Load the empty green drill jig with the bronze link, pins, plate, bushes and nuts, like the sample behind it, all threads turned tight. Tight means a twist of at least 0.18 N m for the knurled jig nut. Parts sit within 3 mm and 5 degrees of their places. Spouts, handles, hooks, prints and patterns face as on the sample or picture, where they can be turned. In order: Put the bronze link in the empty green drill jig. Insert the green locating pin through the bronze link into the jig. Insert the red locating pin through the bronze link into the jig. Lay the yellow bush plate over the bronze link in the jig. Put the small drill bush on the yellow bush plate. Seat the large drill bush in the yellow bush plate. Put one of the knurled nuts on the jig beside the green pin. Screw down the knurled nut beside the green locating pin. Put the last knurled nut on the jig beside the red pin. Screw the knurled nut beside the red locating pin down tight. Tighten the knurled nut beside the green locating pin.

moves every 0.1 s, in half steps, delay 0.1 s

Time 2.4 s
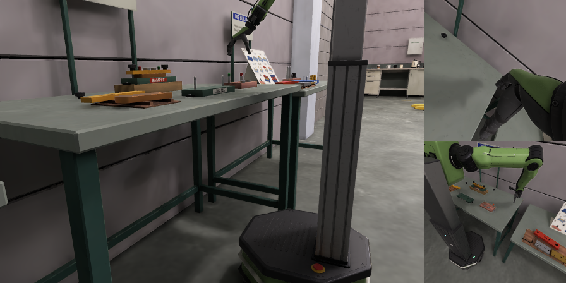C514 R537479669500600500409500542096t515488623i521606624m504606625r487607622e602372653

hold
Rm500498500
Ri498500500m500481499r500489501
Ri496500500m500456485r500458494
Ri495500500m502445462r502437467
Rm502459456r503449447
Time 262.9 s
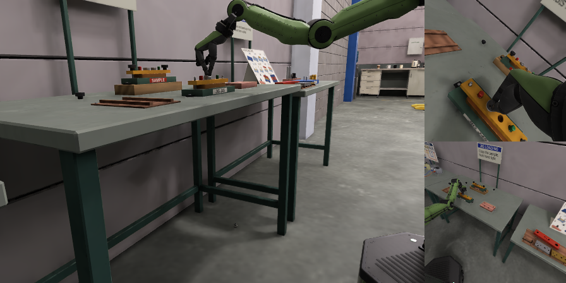C514 R494502511499600500403499525000t510538625i518545624m506544572r490540564e588473509

R497548507
R497552507
R497554507
R497556507
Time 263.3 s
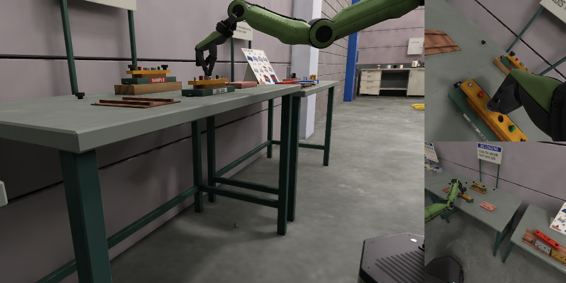C514 R494502511498600500403498525000t510538625i518545624m506543574r490540565e588473509

R497558507
hold
hold
R497548505
R499540504
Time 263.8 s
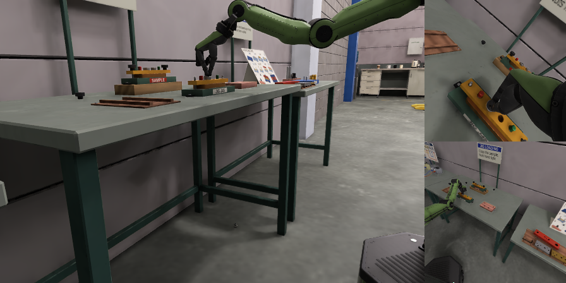C514 R494502511498600500403498525000t510538625i518545624m506543574r490540565e588473509

R498526502
R500512502502500498500
R502500500503498505500
R504490499505498515500
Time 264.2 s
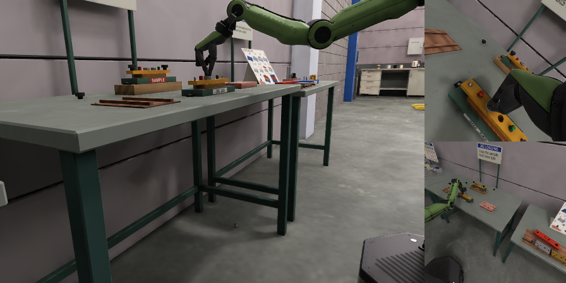C514 R494502511500600500403500525000t510538625i518546624m506543574r490540565e588474509

R504484501505496524500
R504486499505496524500t505504500r500500501
R504492499503496516500
hold
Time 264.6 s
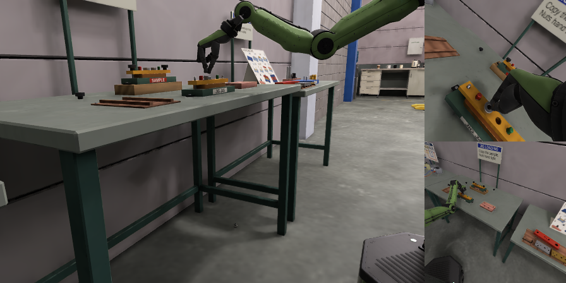C514 R494499511484599503404484522000t510539625i517548625m506543574r490540566e594483512

hold
hold
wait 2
Rt504503499i500503501
hold
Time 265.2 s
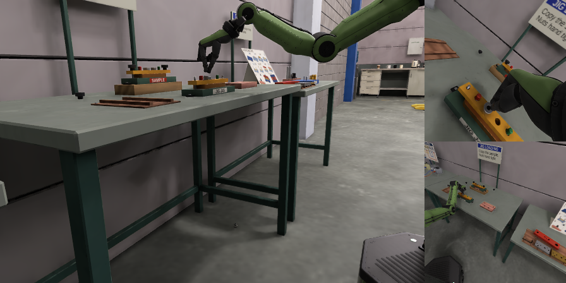C514 R494499511483598504404483521000t510540625i517548625m506543574r490540566e594484512

hold
Rt504503499i500501500
Rt504504499i500499500r500500499
Rt504503499i500501500m500500499
Rt504502500
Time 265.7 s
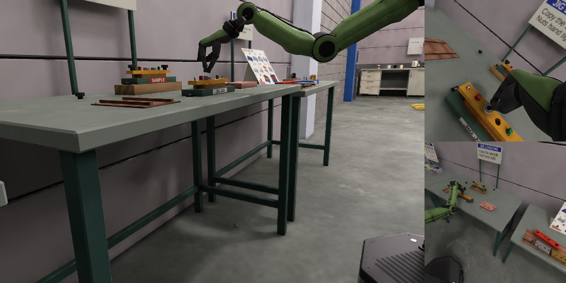C514 R494499511483598504404483521000t511540624i517550625m506543574r490540566e594484512

Rt504506499i501497499m500500498r500500499
R498500498m500500497r500500497
R494500499m500500497
R489500498500498500500i500497499m500500497r500500497
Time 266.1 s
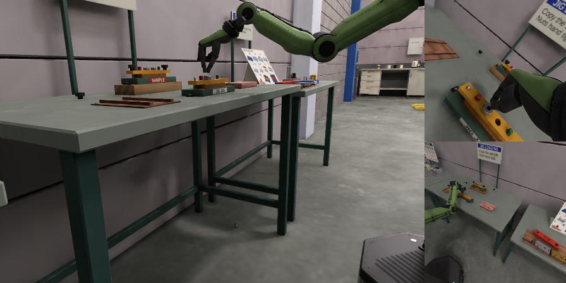C514 R494499511483598504404483521000t511542624i518551625m506544571r490540564e594483512

R485502499t503504498r500501498
R484502499500498500500
R490506500m500500499r500501499
R496510499
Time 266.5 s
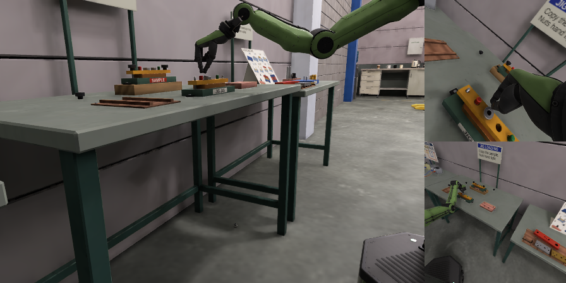C514 R491500511483599503404483520000t511541624i518550625m506544569r490541561e592480511

R498514500t503504499i501498499
R500514502
R500516502
R498522502t503510496i501491496
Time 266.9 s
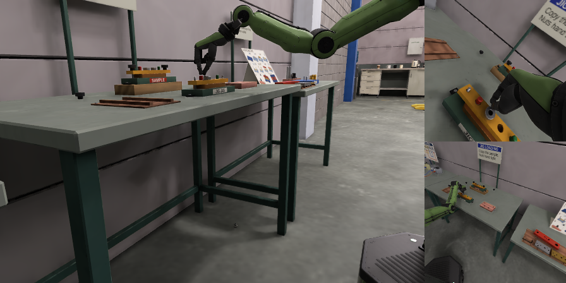C514 R491501511483598503404482520000t512542623i519551625m506544568r490541561e592481511

R497526505t504515494i502484493m500501498r500500498
R499526504t504514494i501484493m500500497r500501497
R501524504t504511495i504487494m500500497
R501524504t504501499i503496499m500500497r500501497
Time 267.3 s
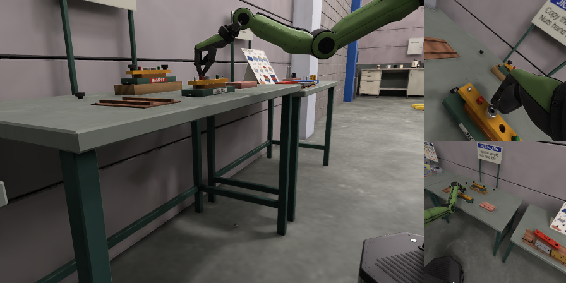C514 R490503510482598503404482520000t509546621i517550625m506544566r490542559e592481511

Rt504497500i501500500m500501498
Rt502496502i496499500m500500501r500500501
Rt503498502r500499502
Rt504500502i499494498m500500502
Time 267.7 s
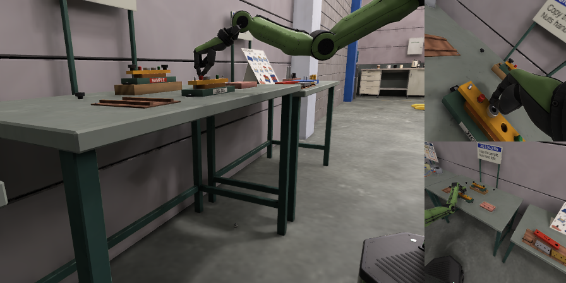C514 R490505511483598503404482520000t510551619i520548625m506544565r490542558e593482511

Rt505501501i500490496
Rt505502501i500489495
Rt506504500i500488494
Rt505505499i499488494m500500499r500501499
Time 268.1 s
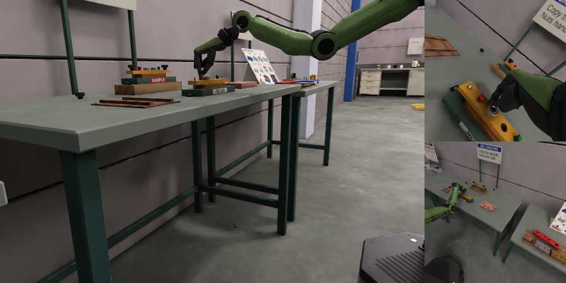C514 R490505511483598503404482520000t511552620i522546624m506545566r490542558e593482511

Rt505506498i499488494m500500498
R500498502t505507498i500487494r500501498
R495490503t509508498i503486494m500500498
R495480505
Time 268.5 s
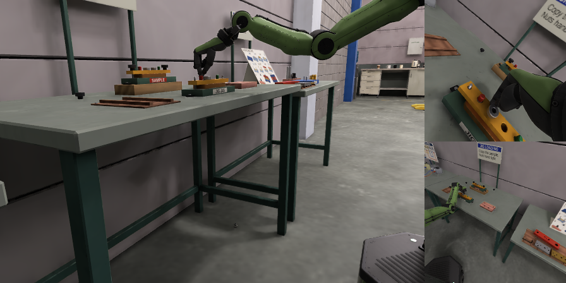C514 R490505511483599503404483520000t508551620i518545623m506545565r490543557e593482511

R496476503m500500498
R498478502t508493503i499507502m500499502r500499503
R498482502i499508503m500498506r500498506
Rm500498507r500498507
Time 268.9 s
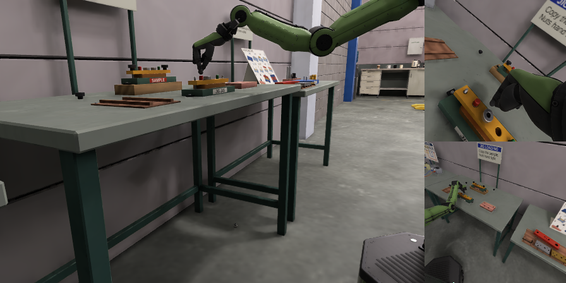C514 R489500512483599504404483520000t507549622i518545623m506544566r490542559e591478511

Rt509512496i502489495m500499502r500500502
Rt509512496m500500497r500500497
Rt507495502i500505502m500500497r500500497
R502500500t507493503i500508503r500500499
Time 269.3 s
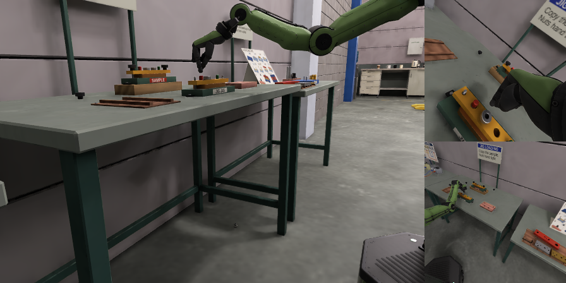C514 R489500512483599504404483520000t507549621i518543623m506544568r490541560e591478511

R508500498500500498500t506492502i500509503m500499501r500500502
R512502498499502494500t506490502i500511503m500500505r500499505
R517502494498504492500t505488502i500512503m500500506r500499505
R519500494498504490500i500512502m500500505r500500504
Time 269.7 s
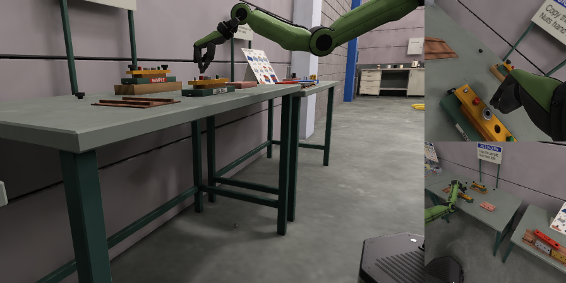C514 R491500512486599503403486521000t508546621i519546624m506543571r490540563e591479511

R518502496498504490500i500512502r500500502
R512500498499502494500i499507501m500500501
R506500499t501499500i499505500
Rt501500500i499505500
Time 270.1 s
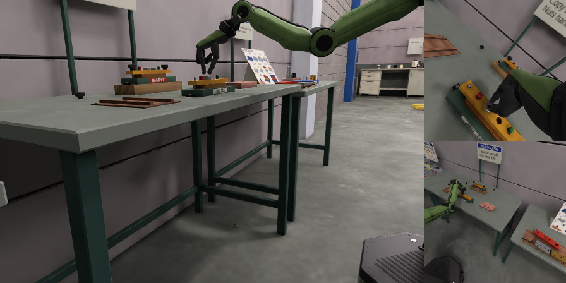C514 R494501511491600502403491523000t513536624i518553626m506543574r490540566e591479511

Ri499505499
hold
Ri499503499
Rt501501501i498501500
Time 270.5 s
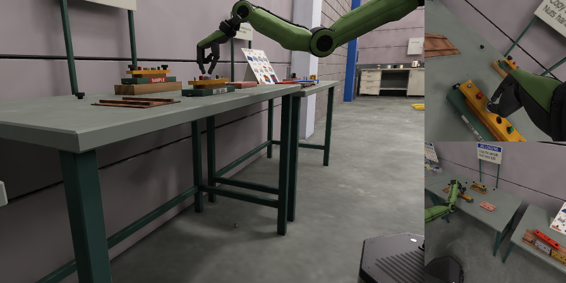C514 R494501511491600502403491523000t514535624i517557625m506543574r490540566e591479511

Rt501504500i499496500
Rt501504500i500495500
Rt501505500i501494500
hold
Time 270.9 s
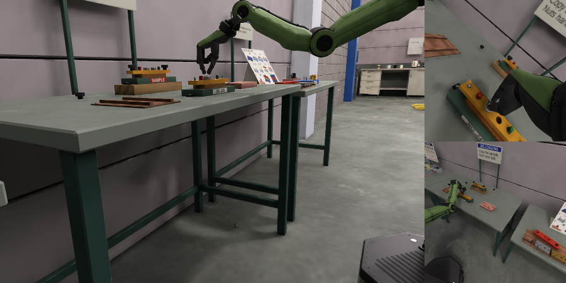C514 R494501511491600502403491523000t515539624i516554626m506543574r490540566e591479511

Rt500504500
R502504500t501503499i501494498
R500510500t501508497i502490496m500500497r500500498
R500514502t501505498i501494498r500500497
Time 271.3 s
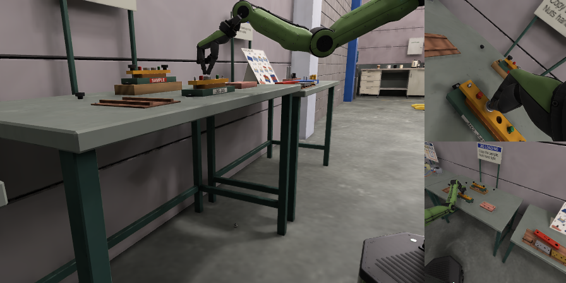C514 R494501511491600502403491523000t515540625i517552626m506543574r490540566e591480511

R500516502m500500497r500500497
R502522502m500500497r500500497
R500528502500502498500t500507497i501491497r500501498
R499536504t501513495i502484494m500500497r500501498
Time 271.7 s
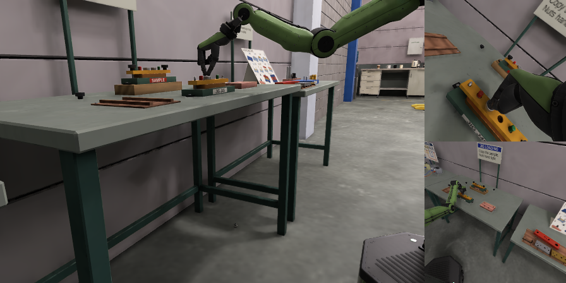C514 R495502511490599502403490523000t516542624i517552626m506543570r490540562e592480511

R499538506t501516494i503481492m500500497r500500497
R499542506m500500497r500500497
R499546506m500500497
Ri503481492m500500497r500501498
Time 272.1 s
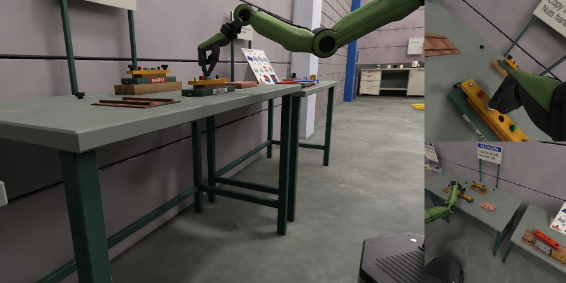C514 R495503511489599502403489524000t515543623i517552626m506543566r490541559e592481511

Rm500501498r500501498
Rm500501498
Rr500501499
Rm500501499r500501499
hold
R497542507
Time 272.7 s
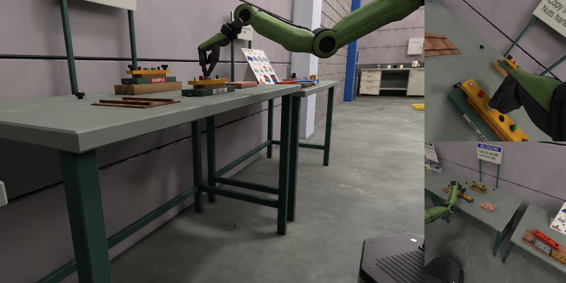C514 R495503511489599502404489524000t515544623i517552626m506545563r490543556e592481511

R497534507
R497522505
R496508503
R498492502502498498500
R502474502502498502500
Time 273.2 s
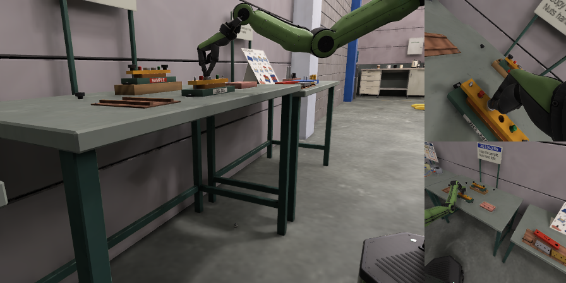C514 R494503511491600502403491524000t515542624i517551626m506545563r490543556e592480511

R508456498502498508500
R515448495503498516500
R517450492504496520500
R513462493504496518500
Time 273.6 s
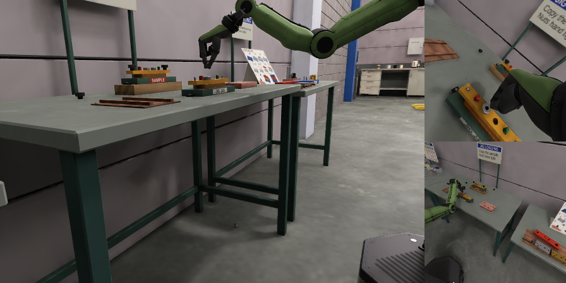C514 R496495510485599503404485522000t514542624i517551625m506545563r490543556e593481512

R507476496502496512500t502511496i502488495m500501498r500501498
R504488497t501502499i501496499
Ri501497499m500499502r500500501
R500500498500500500500m500498504r500498504
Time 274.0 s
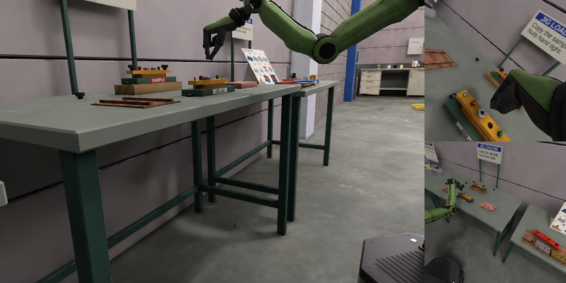C514 R497489510476597505405476519000t515541624i517551626m506546561r490544554e595485513

Rm500498505
Ri500498499m500499504r500499503
Rt500503498m500500503r500499503
R500500500t500503499i500499500m500500502
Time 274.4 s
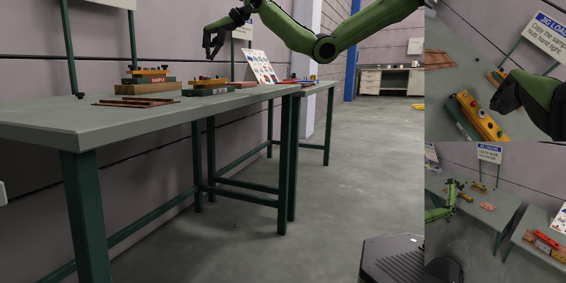C514 R497489510476597505405476519000t515539624i518550625m506544567r490542559e595485513

Rm500500502r500499502
Rt500505498r500500501
R502500500
R511500496t500497500i499505501m500500501r500500501
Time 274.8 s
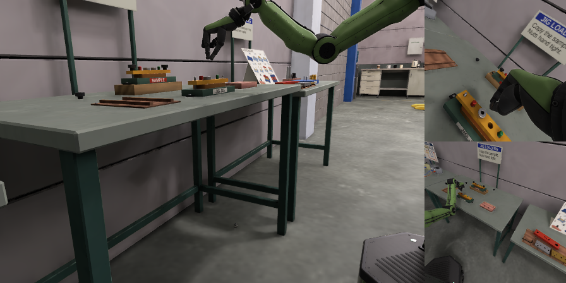C514 R497489510476597505405476519000t515539624i518551626m506544569r490541561e595485513

R527502490498500502500t500487501i498516502m500500504r500500503
R552504483499500504500t500481501i498523501m500500505r500499505
R577506476497500507500i498522500
R596508470495500507500t500492500i499511498
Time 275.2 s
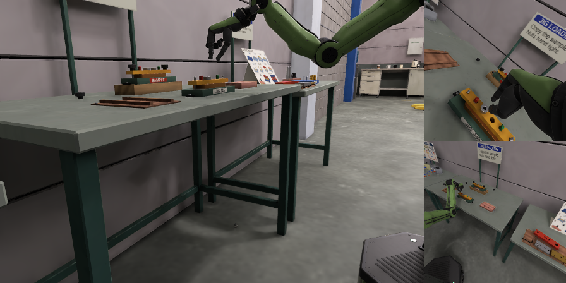C514 R505489507474596504406473520014t514526624i516567628m506543573r490540565e601493515

R607508466495498507500i499503499
R611508463495494507500i499500499
R611510463495492507500
R609514463495492507500t500501500
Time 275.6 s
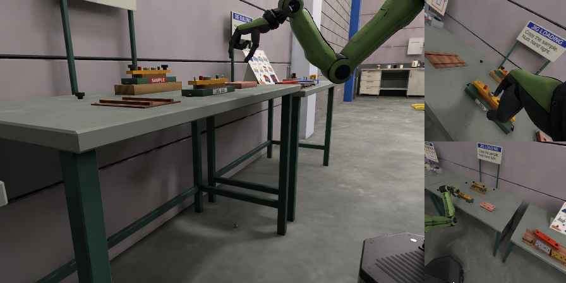C514 R525490501468595501407469519022t515521624i515573626m506544574r490540566e612503517

R607520466495490505500
R598536470495490503500
R587554476492492500500
R569572486493496493500
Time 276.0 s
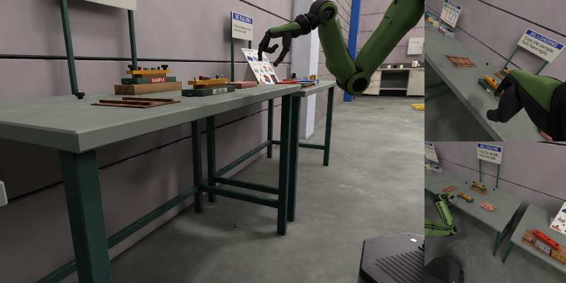C514 R547495494463593496408464514022t515522624i515573626m506544574r490540566e629514520

R549582492492498489500
R538584496492500489500
R528576498492500491500
R520558500494500493500
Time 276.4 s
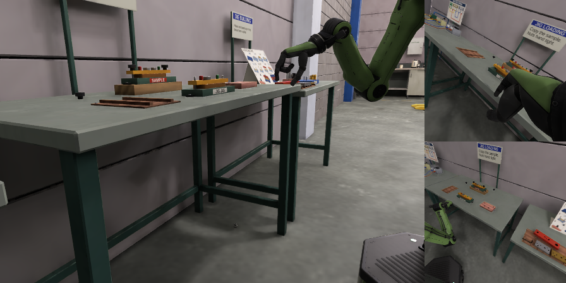C514 R560513492469595489405471514022t515522624i515573626m506544574r490540566e651520525

R512536500
R506514499500500498500
hold
R500500498
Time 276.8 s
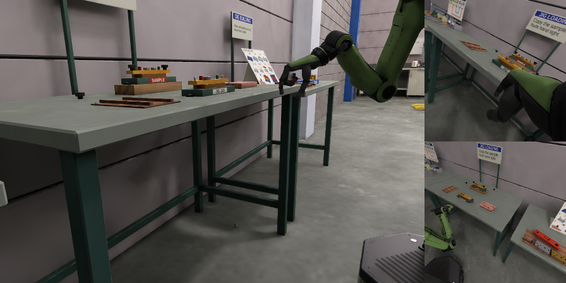C514 R563520492472595487405474515022t515522624i515573626m506544574r490540566e655520526

hold
hold
R500504500
R500510500e500510500
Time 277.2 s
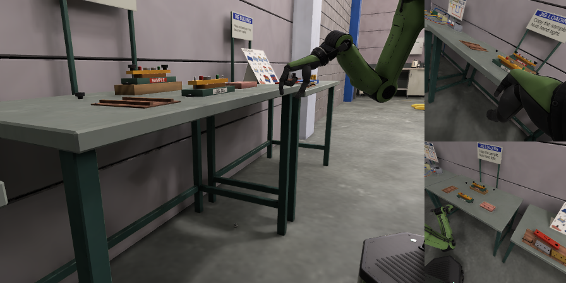C514 R563520492472595487405474515022t515522624i515573626m506544574r490540566e655520525

R500516500e498520500
R500522500e498526498
R500528500e500530500
R500536500e500536500
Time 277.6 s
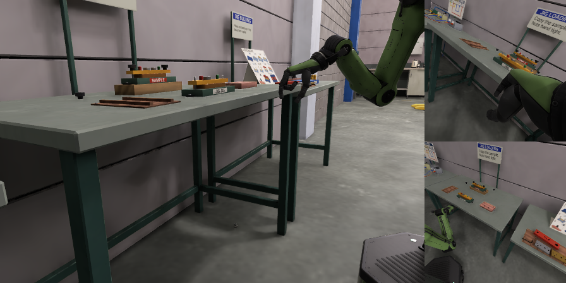C514 R563524492472595487405474515022t515522624i515573626m506544574r490540566e655524525

R500542500e500540500
R500546498e502542500
R500550498e506542499
R500552498e506542501
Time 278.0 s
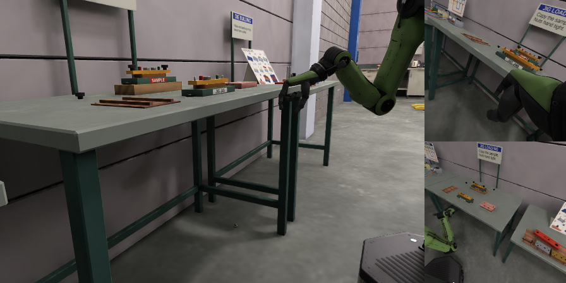C514 R563535492472595487405474515022t515522624i515573626m506544574r490540566e655534525

R500548500e504542501
R500542500e500542500
R502540500e498542500
R502542498e500544500
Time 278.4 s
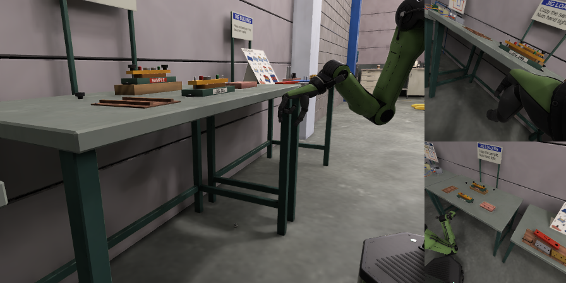C514 R563545492472595487405474515022t515522624i515573626m506544574r490540566e656544526

R500544498e500544500
R500544498e500542500
R500544500e500542500
R500546500e500544500
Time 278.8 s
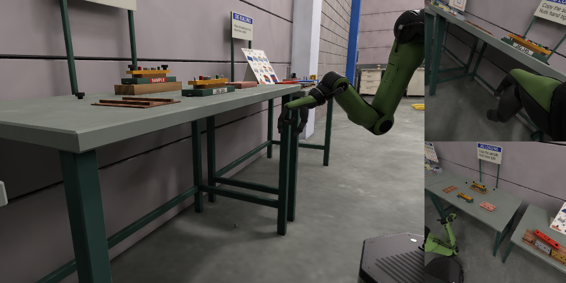C514 R563554492472595487405474515022t515522624i515573626m506544574r490540566e656551525

R500546500e500544500
R500542498e500544498
R500542498e500542500
R500542500e500542500
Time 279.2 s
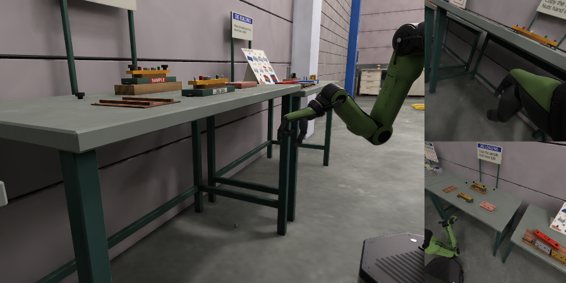C514 R563564492472595487405474515022t515522624i515573626m506544574r490540566e656561526

R502544500e502542500
R502542500e500542500
R500544498e500542500
R500542498e500542498
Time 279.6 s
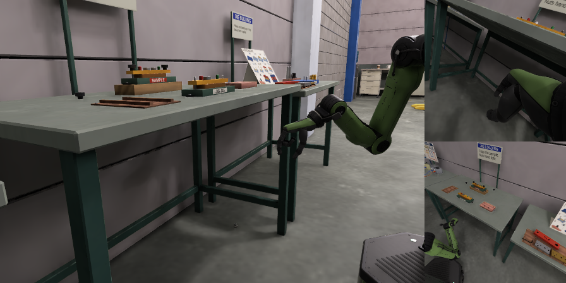C514 R563573492472595487405474515022t515522624i515573626m506544574r490540566e656570526

R500544500e500542500
R500542500e500542500
R500544500e500542500
R500544498e500542500
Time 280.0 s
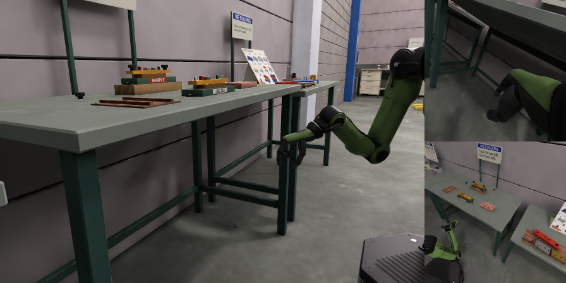C514 R563582492472595487405474515022t515522624i515573626m506544574r490540566e656580526

R500544498e502542500
R500540500e500542500
R500542500e500542500
R500544500e500542500
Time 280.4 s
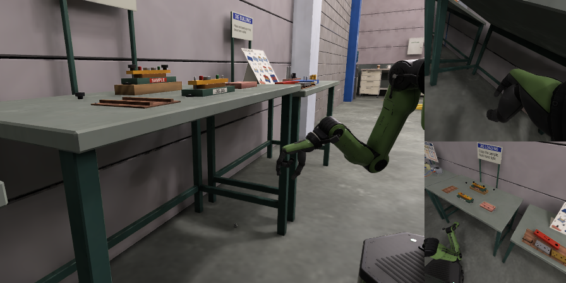C514 R563593492472595487405474515022t515522624i515573626m506544574r490540566e656592526

R502544498e500544498
R502544498e502544500
R500544500e500544500
R500546500e500544500
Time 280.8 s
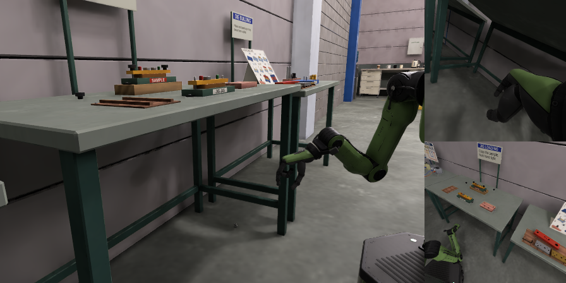C514 R563602492472595487405474515022t515522624i515573626m506544574r490540566e656599525

R500544500e500544500
R500542498e500544498
R500542498e500544498
R500542500e498544498
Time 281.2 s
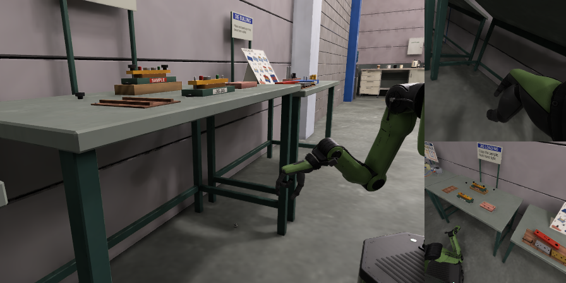C514 R563612492472595487405474515022t515522624i515573626m506544574r490540566e656611525

R500536500e496544499
R500528500e494536499
R500522500e498526498
R500516500e500516500
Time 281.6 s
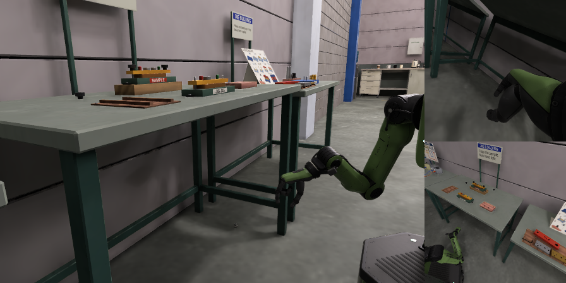C514 R563618492472595487405474515022t515522624i515573626m506544574r490540566e655618525

R500510500
hold
hold
hold
R500504500
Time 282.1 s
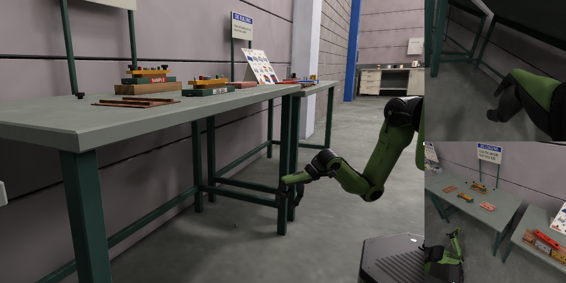C514 R563620492472595487405474515022t515522624i515573626m506544574r490540566e655620525

R500512500e500512500
R500524500e500526500
R500538500e500538500
R500548498e504542499
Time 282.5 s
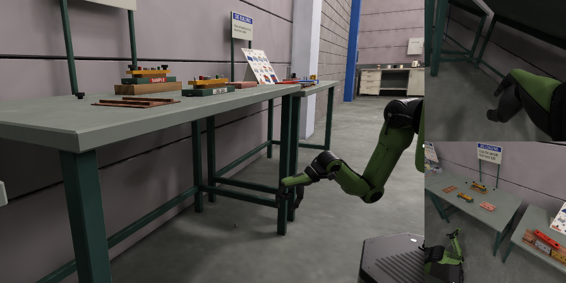C514 R563623492472595487405474515022t515522624i515573626m506544574r490540566e655623525

R500554498e508544500
R500548500e504542501
R502544500e502542502
R502542500e500542500
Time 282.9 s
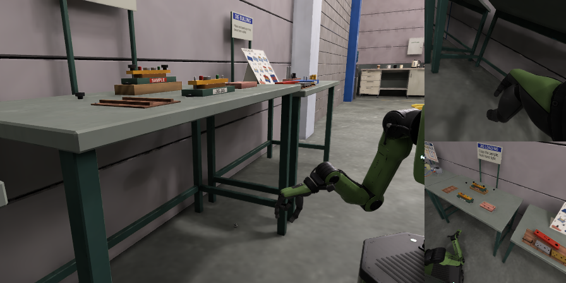C514 R563634492472595487405474515022t515522624i515573626m506544574r490540566e656632526

R500544498e500544500
R500544498e500544500
R500544500e500544500
R500544500e500544500
